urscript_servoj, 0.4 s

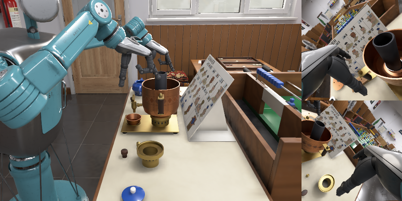R joints 113 53 -64 117 78 -86 45, 539 -184 306, 8 4 -100, 94 34 8, 72, tips 15 -12 123, 16 106 124, 6 44 75. L joints 108 45 -75 109 61 -86 62, 605 188 231, 5 -2 -100, -100 0 -5, 71, tips 15 12 123, 16 -104 124, 6 -44 74. Torso joints 154. Base. Camera 592 -862 529, -3 92 -40, 100 3 -1
servoj([1.9651, 0.9188, -1.1194, 2.0495, 1.3696, -1.4964, 0.7769]) # right
rq_move(65) # right
set_thumb([0.015, -0.012, 0.123]) # right
set_index([0.016, 0.106, 0.124]) # right
set_middle([0.006, 0.044, 0.075]) # right
servoj([1.8823, 0.7920, -1.3027, 1.9042, 1.0721, -1.4976, 1.0761]) # left
rq_move(67) # left
set_thumb([0.015, 0.012, 0.123]) # left
set_index([0.016, -0.104, 0.124]) # left
set_middle([0.006, -0.044, 0.074]) # left
set_torso([0.154])
set_base([0.000, 0.000, 0.0000])

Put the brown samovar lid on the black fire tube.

servoj([1.9663, 0.9160, -1.1200, 2.0493, 1.3688, -1.4981, 0.7788]) # right
rq_move(66) # right
set_thumb([0.015, -0.011, 0.124]) # right
servoj([1.8817, 0.7945, -1.3022, 1.9051, 1.0727, -1.4962, 1.0751]) # left
set_index([0.016, -0.106, 0.124]) # left
set_base([-0.002, 0.018, -0.0149])
